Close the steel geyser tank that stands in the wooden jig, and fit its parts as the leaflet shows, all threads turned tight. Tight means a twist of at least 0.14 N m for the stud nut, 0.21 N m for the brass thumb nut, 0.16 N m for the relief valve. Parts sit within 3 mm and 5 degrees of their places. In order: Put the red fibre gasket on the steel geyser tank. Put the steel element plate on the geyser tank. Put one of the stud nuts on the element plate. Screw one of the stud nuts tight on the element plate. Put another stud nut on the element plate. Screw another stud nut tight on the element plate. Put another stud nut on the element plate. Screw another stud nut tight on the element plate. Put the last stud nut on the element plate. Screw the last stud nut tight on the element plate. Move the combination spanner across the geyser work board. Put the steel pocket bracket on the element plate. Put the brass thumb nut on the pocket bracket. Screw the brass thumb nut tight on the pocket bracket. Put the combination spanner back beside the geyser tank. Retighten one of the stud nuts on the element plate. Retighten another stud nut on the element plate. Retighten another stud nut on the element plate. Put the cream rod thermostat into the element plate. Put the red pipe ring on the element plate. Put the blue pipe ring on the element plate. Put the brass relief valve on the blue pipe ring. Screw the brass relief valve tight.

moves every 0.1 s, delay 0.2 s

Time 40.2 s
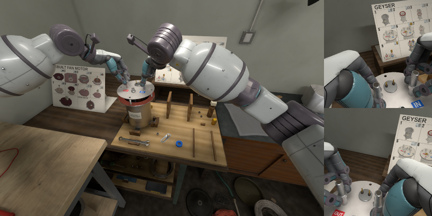C540 R479570382457590507517500598005t521540653i524575654m508556579e596567309 L456570386543590492482500402004t522458653i524424654m509445579e348555287 E511540

R499500499 L500500500
R499502498 L500503499500501500500
R499504498500501500500 L500504499
R500504498 L500503499
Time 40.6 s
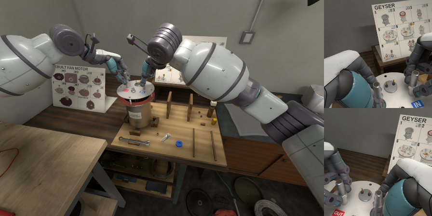C540 R479570382457590507517500598005t521540653i524575654m508556579e596567309 L456570386543590492482500402004t522458653i524423654m509445579e348555287 E511540

R499503498 L500503499
R500503499 L500504499
R500503499 L500504499
R500504499 L500504500
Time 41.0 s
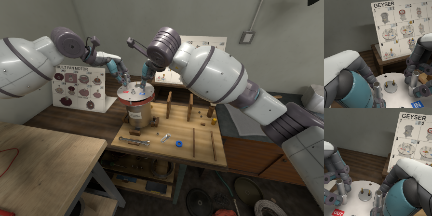C540 R479572381457590508518500598005t521540653i524575654m508556579e597568308 L456573386543590492481500402004t522458653i524423655m509445579e348556287 E511540

R500503499 L500503500
R500503500 L500503499
R500504499 L500503499
R500504499t504517495e498506499 L500504499
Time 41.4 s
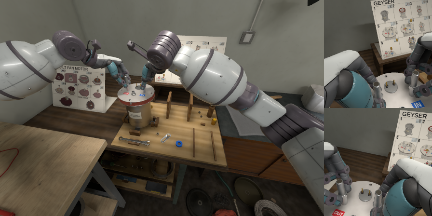C540 R479574381457590508518500598005t521540653i524575654m508556579e597569308 L456575386543590492481500402004t522458653i524423655m509445579e347556286 E511540

R500504499 L501504499
R500503499 L500504499
R500503499 L500503499
R500503499 L500503499
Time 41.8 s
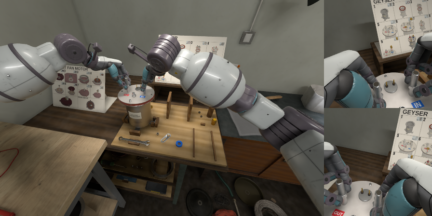C540 R479577381457590508518500598005t522540653i524575654m508556579e597571307 L456577386543590492481500402004t522458653i524423655m509445579e347557286 E511540

R500504500 L501504499
R500504500 L501504500
L500503500
R500499500 L500499501
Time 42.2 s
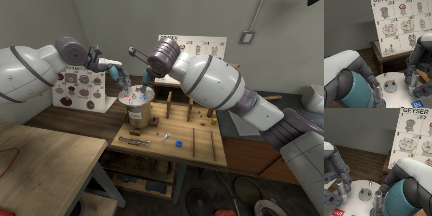C540 R479579381457590508518500598005t522540653i524574654m508556579e597572307 L456579386543590492481500402004t522458653i524423654m509445579e347557286 E511540

L500499500
hold
hold
hold
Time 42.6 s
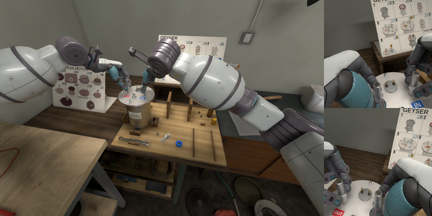C540 R479579381457590508518500598005t522540653i524574654m508556579e597572307 L456579386543590492481500402004t522458653i524424654m509445579e347558286 E511540

hold
Rt503517495i502484495 Lt503484495
R499501500t501508498i501492498 L501501500t501492498i501508498
Rt500499500i501500500 Lt499500500i500499500
Ri500501500 Lt500501500
hold
Rt501499500 Lt501500500i500499500
R500500500t501498500i500501500 L500500500t501501500
